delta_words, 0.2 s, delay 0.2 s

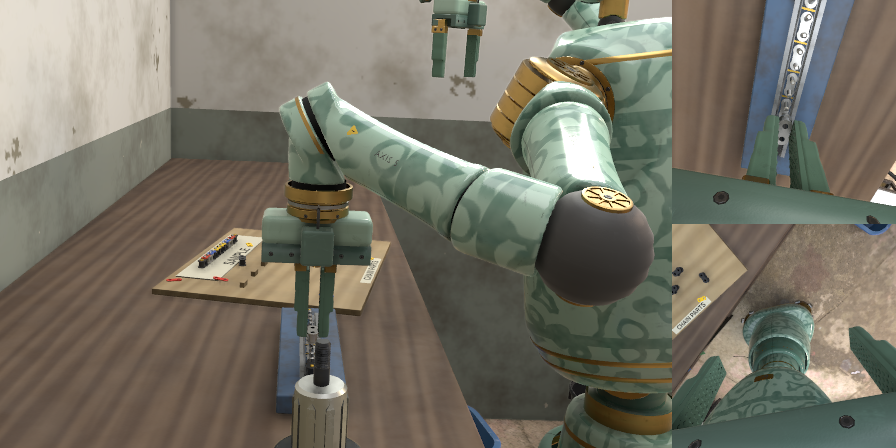R 212 33 1343, 0 100 0, 59 0 81, 110. L -11 289 747, 0 100 0, 100 0 4, 11. Camera 1205, 1 23 97, 100 -5 0

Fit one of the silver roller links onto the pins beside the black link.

R right 0 L down 4 near 7 tipnear 1 close 3
